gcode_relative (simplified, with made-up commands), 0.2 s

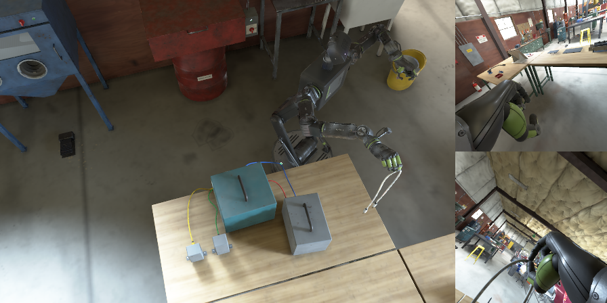R 672 -497 647, 79 -37 -50, 45 -21 87, 0, tips 17 35 107, 19 50 108, 6 45 62, -10 43 56, -22 41 51. L 401 299 337, 34 -24 -91, -91 -32 -26, 15, tips 17 -26 107, 17 -68 108, 6 -43 75, -10 -40 67, -21 -39 59. Base. Camera 668 -1433 2040, -38 34 -86, 74 67 -6

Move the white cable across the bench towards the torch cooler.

T1 G91 G1 X15.8 Y-12.7 Z-31.0 A0.0 B0.1 C0.8 S0.0
T2 G91 G1 X0.1 Y-0.3 Z0.1
